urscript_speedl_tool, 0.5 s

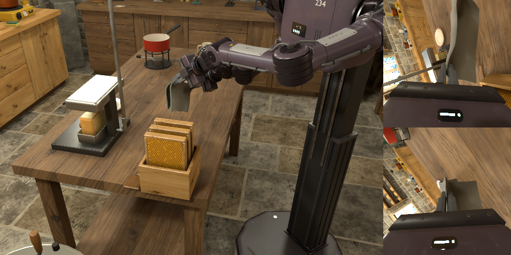R 4 663 1417, -66 59 47, 26 76 -59, 5. L -59 551 1224, -62 62 48, 41 78 -47, 5. Camera 1681, 0 53 85, 100 0 0

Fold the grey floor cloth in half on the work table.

speedl(in_tool([0.148, -0.027, 0.035, 0.12, 0.20, -0.62]), a=5) # right
rq_move(255) # right
speedl(in_tool([0.121, 0.116, 0.091, 0.17, 0.34, -0.29]), a=5) # left
rq_move(249) # left
